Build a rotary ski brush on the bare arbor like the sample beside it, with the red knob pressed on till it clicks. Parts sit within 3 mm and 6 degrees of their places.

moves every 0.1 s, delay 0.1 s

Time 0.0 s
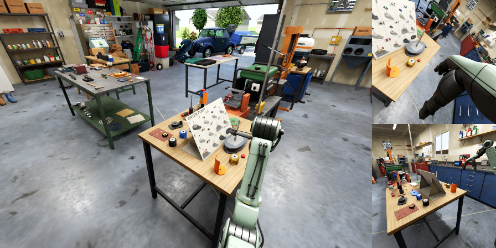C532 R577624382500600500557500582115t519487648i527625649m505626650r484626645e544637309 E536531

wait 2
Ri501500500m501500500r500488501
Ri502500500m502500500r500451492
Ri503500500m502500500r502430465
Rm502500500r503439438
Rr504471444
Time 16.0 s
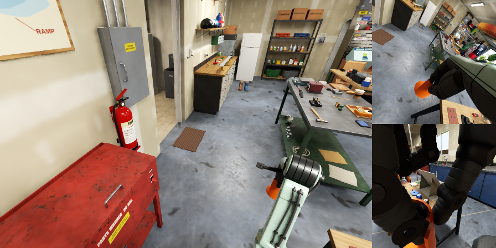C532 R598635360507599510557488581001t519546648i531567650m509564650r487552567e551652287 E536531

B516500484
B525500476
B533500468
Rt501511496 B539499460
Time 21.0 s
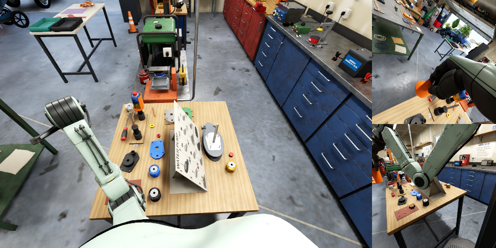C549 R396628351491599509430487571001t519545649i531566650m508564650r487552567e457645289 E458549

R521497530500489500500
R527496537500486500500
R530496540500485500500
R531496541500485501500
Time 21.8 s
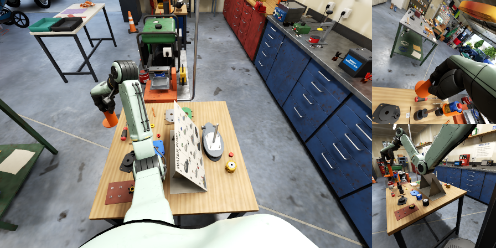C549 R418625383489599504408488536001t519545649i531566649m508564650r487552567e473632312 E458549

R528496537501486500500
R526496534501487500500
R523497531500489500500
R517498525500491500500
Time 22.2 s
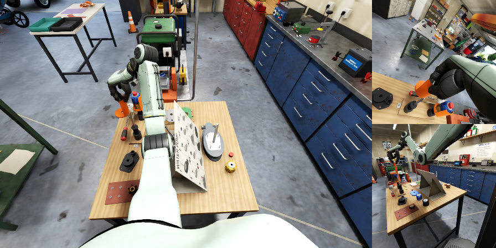C549 R430623399488599502402488516001t519545649i531566649m508564650r487552567e480617325 E458549

R511498516501494500500
R506499508501497500500
hold
R500499500
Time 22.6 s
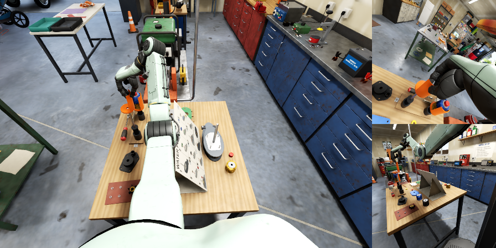C549 R435623405487599500401487507001t519545649i531566649m508564650r487552567e483607331 E458549

hold
hold
R499504500500501499500
R498510499500501498500
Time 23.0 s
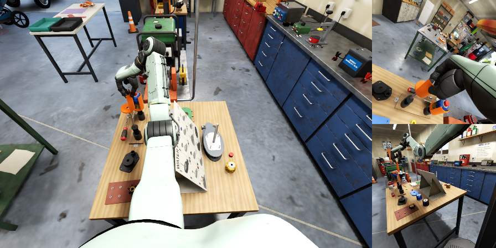C549 R435623405488599501401488508001t519545649i531566649m508564650r487552567e484607331 E458549

R498514499500501498500
R498515499
R499515500500500499500
R500513500
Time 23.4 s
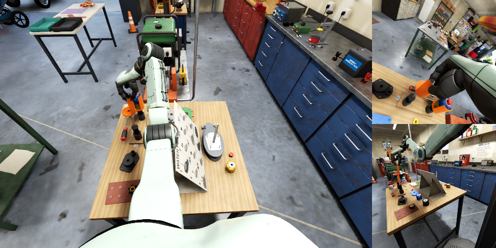C549 R434629405490600501401490509001t519545649i531566649m508564650r487552567e483610329 E458549

R501512500
R501512499
R500518499
R500525500500501501500
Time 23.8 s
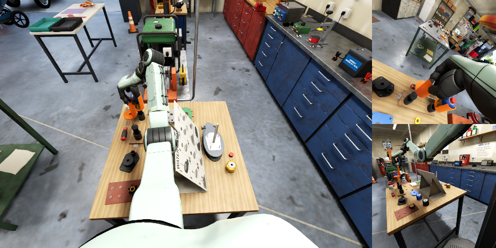C549 R434635405491600501401491509001t519545649i531566649m508564650r487552567e483612328 E458549

R501531500
R501535499
R501532499501501501500
R500526499
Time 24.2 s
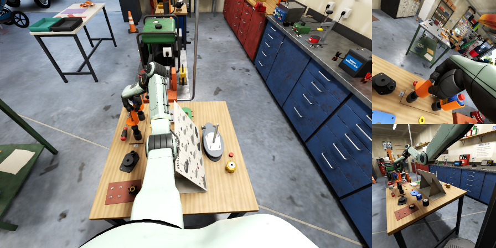C549 R434650405490599501401490510001t519545649i531566649m508564650r487552567e484618325 E458549

R500519500
R500515500
R500511500t501512496m500495498
R500510499
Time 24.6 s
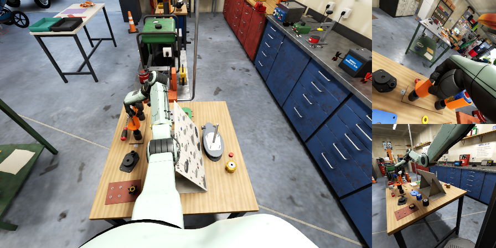C549 R434658405489599502401489511001t519545649i531566649m508564650r487552567e484621323 E458549

R500507499
hold
hold
R500501500500500501500t501511496
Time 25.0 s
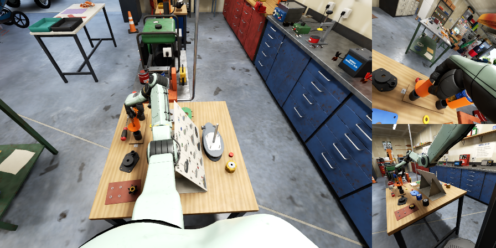C549 R434660405489599502401489511001t519545648i531566649m508565650r487552567e484622323 E458549

R500501500500500505500t500505498i499498499m500497498
R502502500501500508500t500499500i500501500m500500501
R503501499502500510500m500501500
R502500499502500510500m500501500
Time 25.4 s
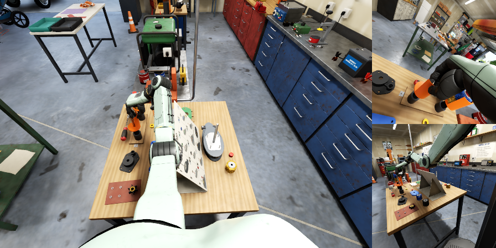C549 R435660405478598503403478511003t519544648i531567650m508565651r487552567e487625321 E458549

R501498500502500506500t500499500i500501500m500501499
R500492500501500502500i500502500m500502500
R500479500t500496500i500504500m500504500
R500469500499500499500
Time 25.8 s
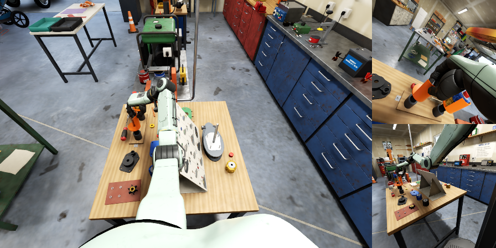C549 R435658405473596505404473510006t519543649i531569650m508567650r487552567e489626320 E458549

R499472500499500494500t500498500i500502500m500503500r500499502
R498482500498500490500m500503500r500497507
R498492501498500493500r500497508
R498498500r500498508
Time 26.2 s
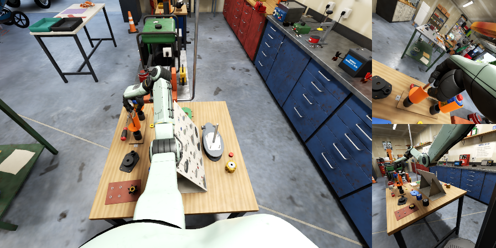C549 R435647405483598503402482511012t519540649i531571650m508572650r487549573e486621324 E458549

Rr500499506
R501499500
Rr500500502
hold
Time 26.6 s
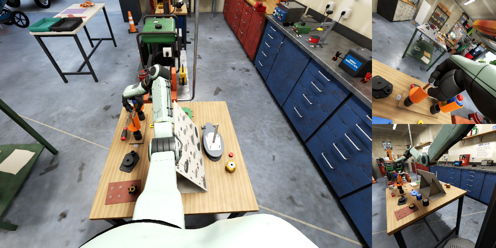C549 R434647405483598502402482511012t519540649i531571650m508572650r487548579e486621324 E458549

Rt500499500i500503501
Rt500488503i500516504m500508502r500499506
Rt499469503i499531504m499523503r499503531
Rt500456500i497544499m498540502r498526557
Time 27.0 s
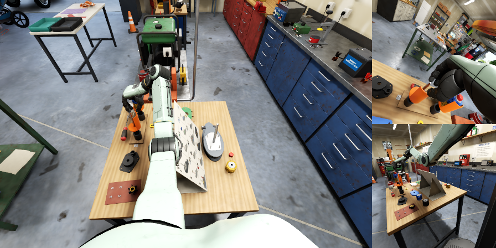C549 R434647405483598502402482511037t519528651i531587654m508581652r487546589e486621324 E458549

Rt501459496i496536496m497539499r496566558
Ri497523496r498568535
Rm498516497
Rt500496499i500503499r501520498
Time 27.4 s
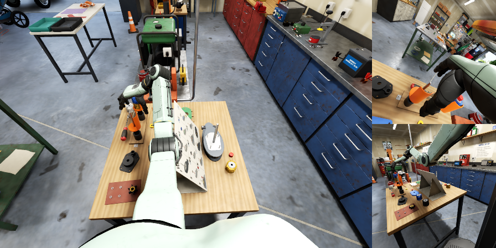C549 R434647405483598502402482511113t520489648i527624649m506619652r483611647e486621324 E458549

Rr500511498
Rm500502499
R502499500t500508501i500497500m500498499r500497500
R508496500t500512501i500494500m500494500r500490500
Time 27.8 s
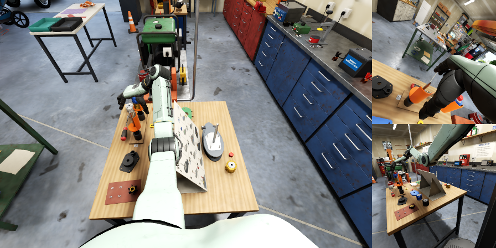C549 R435647405483598502402482511115t520487647i527623650m505625650r484625645e486621324 E458549

R517489500t500514501i500492500m500491500r500488500
R529482500500501500500t500512500i500493499m500489500r500489500
R539478500500502500500t500506500i500493499m500489500r500490500
R545476499499503500500t500506500i500491500m500489500r500495500
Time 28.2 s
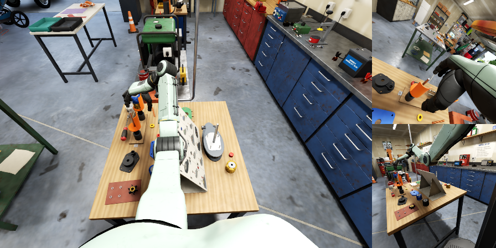C549 R445641405483598503402482512091t520504649i527612650m505614650r484611645e490620324 E458549

R547478497499505499500t500505500i501500500m500499500r500498500
R550482494500507499500t500510500i500499500m501500500r500499500
R550487490499509499500t500502500i500498500m500498500r500497500
R551492487499512499500m500495500
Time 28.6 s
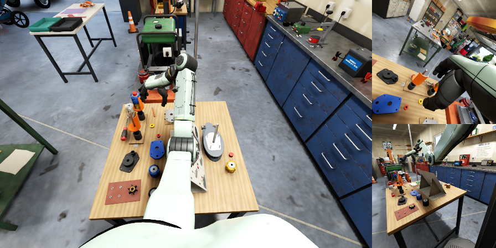C549 R469632403484599505404483523077t520512649i527608650m505609650r484606645e503622323 E458549

R550498484499514498500i500496500m500495500
R548504481499516498500t500503500i500499500m500501500
R544509479499518498500t500499500i500498500m500499500
R539513478498518498500i500499500m500499500
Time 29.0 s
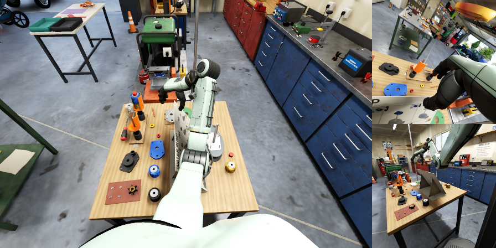C549 R488632397487599508411485543075t520511649i527605650m505606650r484604645e511629317 E458549

R535516478498518498500
R533518478498518498500
R532518478498518499500
R532519478498518499500
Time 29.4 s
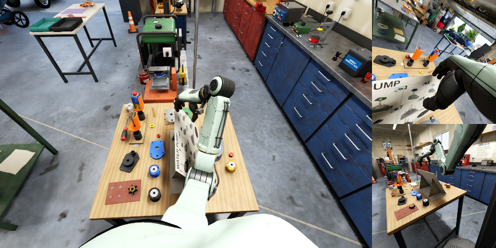C549 R505639387491599508426488567076t520509649i527604650m505604650r484604645e516640305 E458549

R532520478498518498500
R531520477499518498500
R531521477499518499500
R531523477498517499500
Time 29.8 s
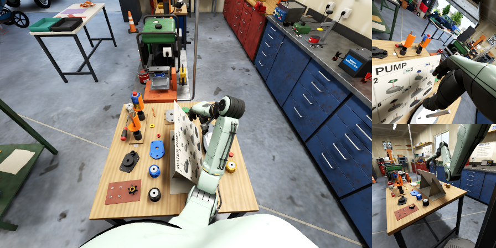C549 R520648377495599509448490585076t520509649i527604650m505604650r484604645e518650291 E458549

R531524476498517499500
R531526476498518499500
R530527476498518499500
R530529475498518499500
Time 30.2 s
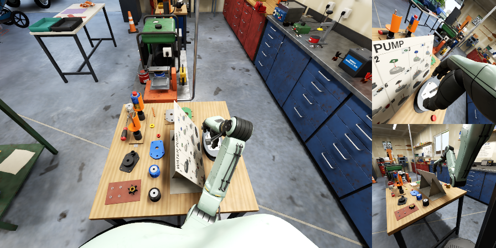C549 R534659367498600507473493596076t520509649i527604650m505604650r484604645e517657277 E458549

R530530476498518499500
R529529478498518499500
R528527483498518499500
R526525489498518500500
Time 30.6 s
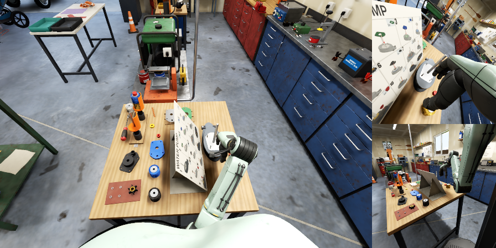C549 R548672357500600505502495600076t520509649i527604650m505604650r484604645e513662264 E458549

R525524494498518500500
R524522499498518499500
R522520503498517499500
R519517506499516500500
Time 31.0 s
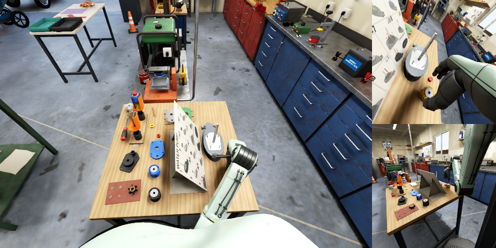C549 R559683354500600501529499596076t520509649i527604650m505604650r484604645e511664259 E458549

R515513506499513500500
R510508505499509500500
R505504504500505499500
R502501502500502499500
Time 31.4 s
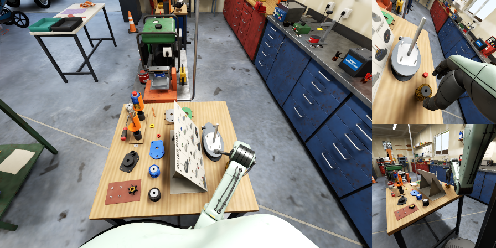C549 R565688356500600500546500589076t520509649i527604650m505604650r484604645e512663261 E458549

hold
hold
R500504500
R500510499
R499519499
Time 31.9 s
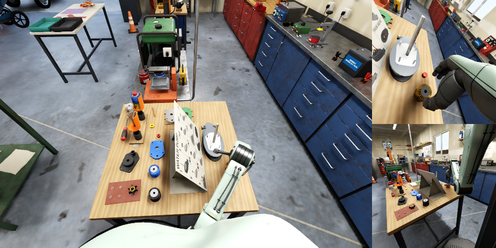C549 R565689357500600500547500588076t520509649i527604650m505604650r484604645e512663261 E458549

R499525499
R500526499
R500523500
R500517500
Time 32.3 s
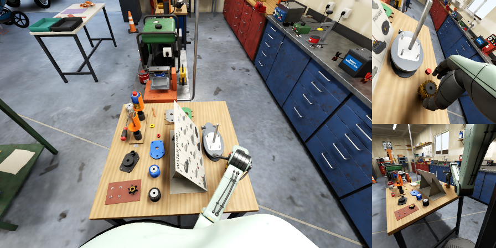C549 R565699356500600500546500589076t520509649i527604650m505604650r484604645e510664258 E458549

R500512499
hold
R500501500
hold
